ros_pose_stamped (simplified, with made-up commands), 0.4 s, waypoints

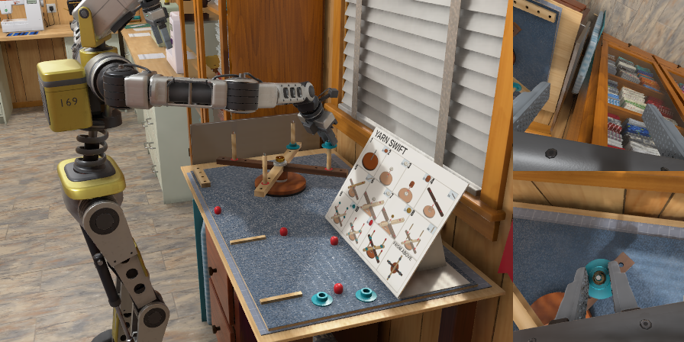R 669 -213 187, 56 13 -82, 23 -97 0, 24. L 324 340 437, 26 0 -97, 0 100 0, 110. Base. Camera -227 -1614 778, 38 84 -39, 90 -43 -2
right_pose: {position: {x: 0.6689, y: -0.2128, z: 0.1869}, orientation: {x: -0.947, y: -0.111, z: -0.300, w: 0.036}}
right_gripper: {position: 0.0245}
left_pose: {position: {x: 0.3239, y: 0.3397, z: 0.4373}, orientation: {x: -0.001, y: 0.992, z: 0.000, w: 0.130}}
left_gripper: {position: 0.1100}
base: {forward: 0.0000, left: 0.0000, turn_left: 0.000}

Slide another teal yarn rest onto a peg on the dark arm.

right_pose: {position: {x: 0.6689, y: -0.2132, z: 0.1359}, orientation: {x: -0.947, y: -0.111, z: -0.300, w: 0.036}}
right_gripper: {position: 0.0002}
left_pose: {position: {x: 0.3240, y: 0.3397, z: 0.4372}, orientation: {x: 0.000, y: 0.992, z: 0.000, w: 0.130}}
base: {forward: -0.0001, left: 0.0000, turn_left: 0.000}
